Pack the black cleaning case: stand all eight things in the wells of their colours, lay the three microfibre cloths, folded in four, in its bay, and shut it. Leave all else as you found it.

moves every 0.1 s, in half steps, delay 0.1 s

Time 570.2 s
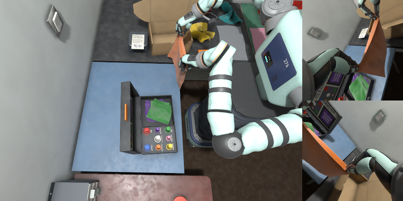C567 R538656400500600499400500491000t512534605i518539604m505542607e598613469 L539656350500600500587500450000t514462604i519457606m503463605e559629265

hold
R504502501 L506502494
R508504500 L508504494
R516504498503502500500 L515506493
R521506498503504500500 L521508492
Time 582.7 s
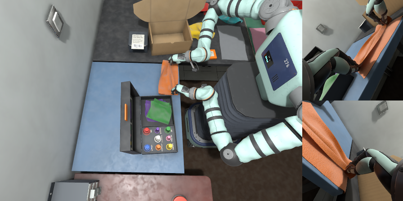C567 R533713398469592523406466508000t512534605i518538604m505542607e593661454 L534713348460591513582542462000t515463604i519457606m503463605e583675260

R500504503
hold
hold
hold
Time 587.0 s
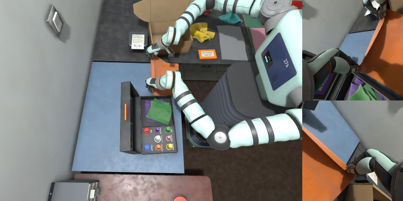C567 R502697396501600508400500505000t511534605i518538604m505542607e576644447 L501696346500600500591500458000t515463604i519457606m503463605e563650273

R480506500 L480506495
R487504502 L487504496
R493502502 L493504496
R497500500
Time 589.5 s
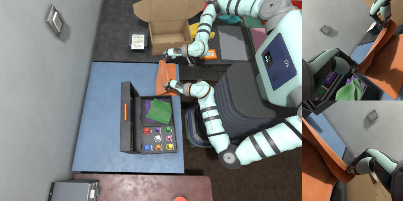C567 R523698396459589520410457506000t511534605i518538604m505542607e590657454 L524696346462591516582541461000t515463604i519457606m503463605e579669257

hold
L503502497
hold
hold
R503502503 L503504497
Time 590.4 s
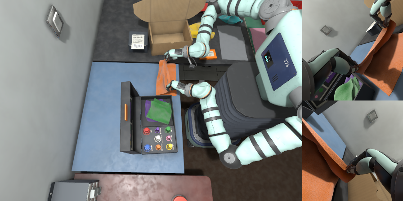C567 R525700396459589520410457506000t511534605i518538604m505542607e591658455 L526698346461591516582542462000t515463604i519457606m503463605e580671258

R516520501503502497500 L517520497
R517520502 L518520498
R516518504503500497500e501500501 L518522498500498500500
R514518503503502497500 L518522498499498501500
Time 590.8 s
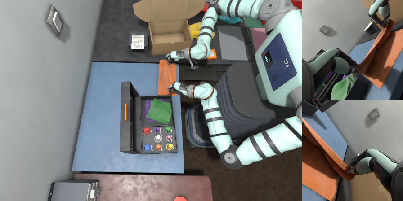C567 R528704396461590521409459506000t511534605i518538604m505542607e593660454 L529702346461591515582542462000t515463604i519457606m503463605e582673257

R514520503503502497500 L516524498
R513522501503502497500 L514524497
R513522501501504496500 L516524498499498501500
R511520503501504496500 L516524498
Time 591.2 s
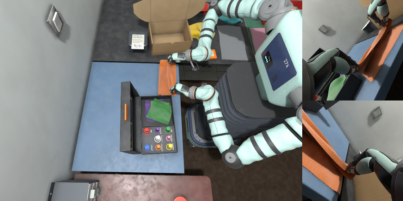C567 R531708396463590522408461507000t511534605i518538604m505542607e594662454 L532707347460591514582542462000t515463604i519457606m503463605e585676258

R509520503503502494500 L516524498
R509520503503502494500 L513522498e503502500
R506516503501500496500 L508520497
R503512503501500496500 L506516497
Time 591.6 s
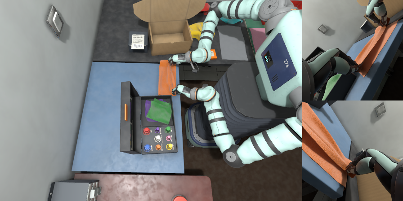C567 R533712397467592523407465508000t511534605i518538604m505542607e595664453 L535711347459590513582542462000t515463604i519457606m503463605e587678259

R503508503 L503510497
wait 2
L503502497
hold
Li496520490
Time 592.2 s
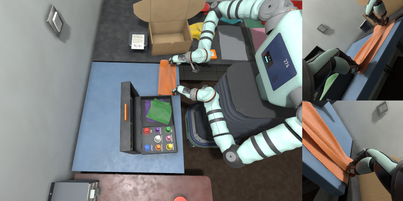C567 R533713397469592523406466508000t511534605i518538604m505542607e595664453 L535713347460591513582542462000t515463604i519457606m503463605e588678259

Rt503516493i499495497m499496496 Lt500488494i498512495m500500498
Rt502499498i501509501m498510499 Lt499505499i499496499m500486501
Rt501486499i500520501m499516498 Lt498516501i500485500m500480501
Rt502483499i500520501m500516498 Lt497519501i497482500m500482501
R500502500t502482500i498520500 L503502497500500500500t498517501i498484499m500486500
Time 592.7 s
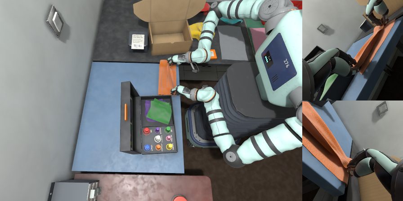C567 R533713397469592524406466508001t511533604i519544605m503549606e595664453 L535713347460591513582542462002t514468604i520453606m503453605e588678259

Rt500492500i499508500m500505500 Lt499508500i498493500m500493500
Rt500498500i500502500 Lt500502500m500497500
Lt500499500i500501500
hold
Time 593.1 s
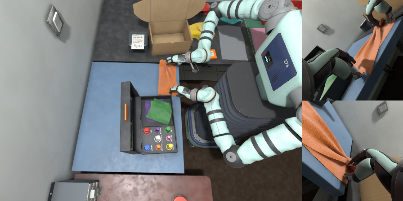C567 R533713397469592524406466508031t513518604i517561605m504560605e595664453 L535713346460591513582542462030t512482605i517439605m503440605e588678258

Lt500499500
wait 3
R504502498 L503502500
R510502498 L506502500
R514502500 L511502500
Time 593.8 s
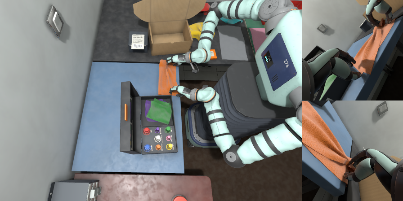C567 R533713397469592524406466508029t513519604i518560605m503560605e595664453 L536713347460591513582542462028t513481605i518440605m503440605e588678259

R518502498e503496506 L517502500
R524502498 L521502501
R527502501 L524502501
R527502501 L524502501
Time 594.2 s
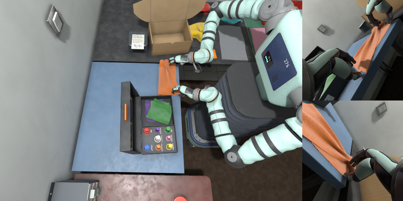C567 R537713397468592524406466508029t513519604i518560605m503560605e596664454 L539713347460591513582542462028t513481605i518440605m503440605e590680258

R527498498499498499500 L524500501499502499500
R523488499496494493500 L521494501498506496500
R517478500493490487500 L517488500498510493500
R508466500493486485500 L513480498498516490500
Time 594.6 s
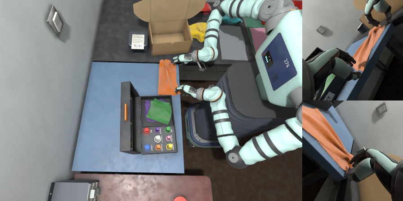C567 R543711397471593521405469506029t513519604i518560605m503560605e599664456 L544712347462592514582540459028t513481605i518440605m503440605e591681258

R501458501493480482500e485430533 L508472500498520487500e461456477
R494454500493476485500e485418533 L504466498497524486500e451446478
R491454497493472487500 L499466499494526486500
R489454497494470489500 L494466497493526487500
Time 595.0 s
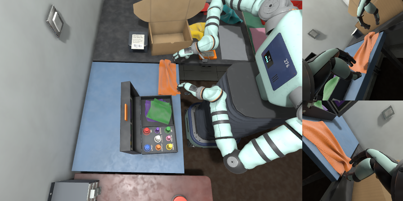C567 R543702397480597511402481491029t513519604i518560605m503560605e597650463 L546705347473595517577531445028t513481605i518440605m503440605e585673253

R487452499494468492500 L491464497491526489500
R487452499494468492500 L487466499490526487500
R486454497494468492500 L486466497490526490500
R486454497494468492500 L484466496490526490500
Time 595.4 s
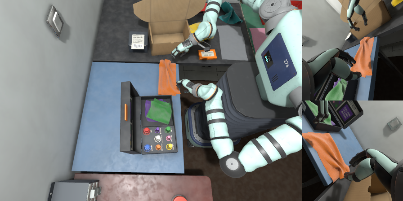C567 R540691396485599503406487468029t513519604i518560605m503560605e598635468 L543698347485598514567520429028t513481605i518440605m503440605e575658250

R486454497494468492500 L486466497490526490500
R486458497496472493500 L489470497491522492500
R487466499494476494500 L491476497493516493500
R493476499496484496500 L494484497496512496500
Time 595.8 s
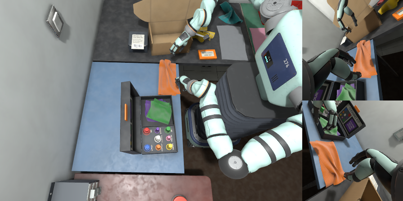C567 R537682396491600497415491448029t513519604i518560605m503560605e599623470 L541690347493599509554511417028t513481605i518440605m503440605e567643250

R497484497499490499500 L499490499498508496500
hold
R501500499
hold
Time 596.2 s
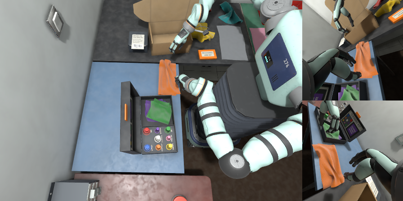C567 R536679396493600495419491443029t513519604i518560605m503560605e599619470 L540688347496600508550509414028t513481605i518440605m503440605e566638251

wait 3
R503502497
hold
R503502497
hold
hold
L497506500499502501500
L493510504499506501500
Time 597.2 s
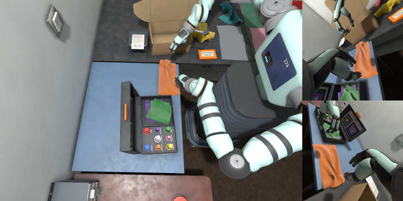C567 R536679395493600495419491443029t513519604i518560605m503560605e599619470 L540688347496600508550508414028t513481605i518440605m503440605e566638251

L486518509500510500500
L478526515500514500500
L471534519499520499500
L467540523497524500500
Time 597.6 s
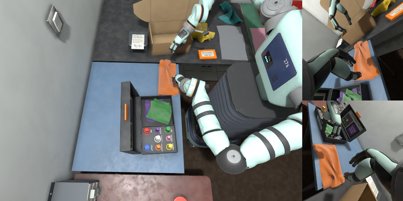C567 R536679395493600495418491443029t513519604i518560605m503560605e599619470 L535693349497600507542507409028t513481605i518440605m503440605e564639254

L467540523497522500500
L469540520499520499500
L475538515499516501500
L479538510499514501500
